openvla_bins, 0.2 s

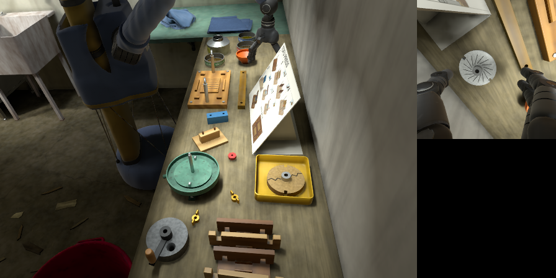R 282 -376 1397, 9 74 67, -77 -37 51, 143, tips 0 -83 176, 15 82 178, -15 82 178. Base. Camera 796, -9 -74 -67

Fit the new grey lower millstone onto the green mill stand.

147 139 136 128 126 128 239 128 128 128 128 128 128 128 128 128 128 128 128
